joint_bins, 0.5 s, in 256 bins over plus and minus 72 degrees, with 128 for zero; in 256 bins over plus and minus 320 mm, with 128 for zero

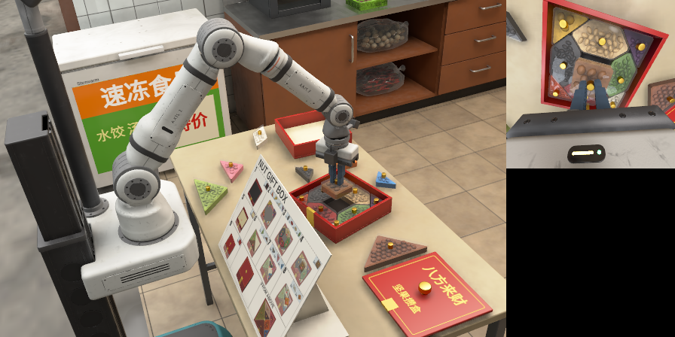R joints 5 35 101 0 45 -40, 604 -43 112, 0 0 -100, 57 -82 -1, 13. Torso joints 494. Base. Camera 42 -1162 983, 23 81 -55, 94 -33 -9

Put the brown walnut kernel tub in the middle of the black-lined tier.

129 128 128 129 128 126 0 128 128 128 128
